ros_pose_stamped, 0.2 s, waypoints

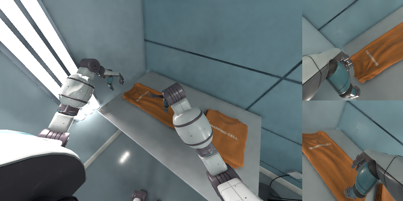R 582 49 200, 0 0 -100, 100 2 0, 71, tips 21 13 153, 30 103 155, 6 104 155. L 662 478 199, 0 0 -100, -94 33 1, 71, tips 21 -12 153, 30 -104 155, 6 -104 154. Base. Head 17 49. Camera 129 23 747, 63 20 -75, 30 -96 0
right_pose: {position: {x: 0.5817, y: 0.0490, z: 0.1998}, orientation: {x: 0.701, y: 0.713, z: 0.002, w: 0.000}}
right_gripper: {position: 0.0706}
right_thumb: {thumb_x: 0.0212, thumb_y: 0.0126, thumb_z: 0.1531}
right_index: {index_x: 0.0301, index_y: 0.1034, index_z: 0.1546}
right_middle: {middle_x: 0.0055, middle_y: 0.1037, middle_z: 0.1547}
left_pose: {position: {x: 0.6623, y: 0.4776, z: 0.1985}, orientation: {x: 0.579, y: -0.816, z: -0.003, w: 0.000}}
left_gripper: {position: 0.0712}
left_thumb: {thumb_x: 0.0210, thumb_y: -0.0121, thumb_z: 0.1532}
left_index: {index_x: 0.0302, index_y: -0.1035, index_z: 0.1548}
left_middle: {middle_x: 0.0056, middle_y: -0.1039, middle_z: 0.1544}
base: {forward: 0.0000, left: 0.0000, turn_left: 0.000}
head: {pan: 0.300, tilt: 0.848}

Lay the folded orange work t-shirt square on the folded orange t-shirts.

right_pose: {position: {x: 0.5815, y: 0.0488, z: 0.2005}, orientation: {x: 0.701, y: 0.713, z: 0.003, w: 0.000}}
right_gripper: {position: 0.0710}
right_thumb: {thumb_x: 0.0212, thumb_y: 0.0123, thumb_z: 0.1531}
right_index: {index_x: 0.0301, index_y: 0.1036, index_z: 0.1546}
right_middle: {middle_x: 0.0056, middle_y: 0.1039, middle_z: 0.1547}
left_pose: {position: {x: 0.6656, y: 0.4671, z: 0.1995}, orientation: {x: 0.571, y: -0.821, z: -0.003, w: 0.000}}
left_gripper: {position: 0.0715}
left_thumb: {thumb_x: 0.0211, thumb_y: -0.0118, thumb_z: 0.1532}
left_index: {index_x: 0.0301, index_y: -0.1037, index_z: 0.1549}
left_middle: {middle_x: 0.0058, middle_y: -0.1037, middle_z: 0.1542}
base: {forward: 0.0063, left: -0.0036, turn_left: 0.020}
head: {pan: 0.298, tilt: 0.849}
